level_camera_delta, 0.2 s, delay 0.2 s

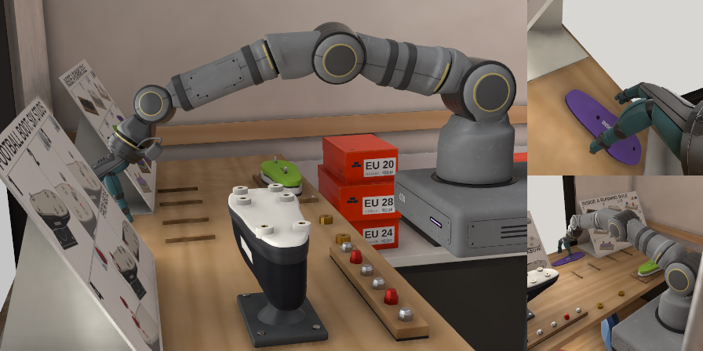R -288 361 1208, 0 100 0, -98 0 -20, 81, tips 13 -8 104, 17 87 105, 4 88 106. Base. Camera 396, -1 23 97, 100 3 0

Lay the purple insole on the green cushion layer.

R500523500501500501500t500499500i500501500m500500500 B500500500
